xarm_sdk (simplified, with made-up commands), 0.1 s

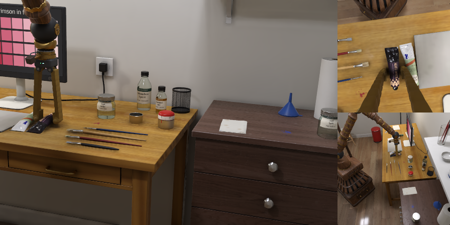R 541 621 32, 0 0 -100, -71 70 0, 54. Camera 124 -919 490, 50 82 -26, 86 -51 5
arm.set_servo_cartesian([541.3, 620.9, 32.0, -179.7, 0.1, -134.4])
arm.set_gripper_position(327)

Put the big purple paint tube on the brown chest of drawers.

arm.set_servo_cartesian([541.5, 621.0, 19.9, -179.8, 0.0, -134.4])
